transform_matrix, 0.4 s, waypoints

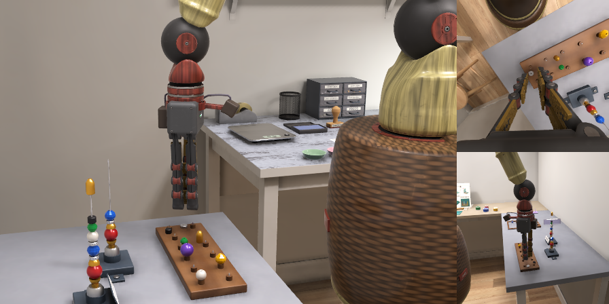R 467 83 77, 0 1 -100, 7 100 1, 20. Camera 358 1159 449, 3 -97 -26, -100 -3 1
matrix: -0.998 0.069 -0.002 0.467 0.068 0.998 0.007 0.083 0.003 0.007 -1.000 0.077; gripper: 0.020

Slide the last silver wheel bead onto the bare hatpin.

matrix: -0.999 0.032 -0.004 0.467 0.032 0.999 -0.002 0.078 0.004 -0.003 -1.000 0.033
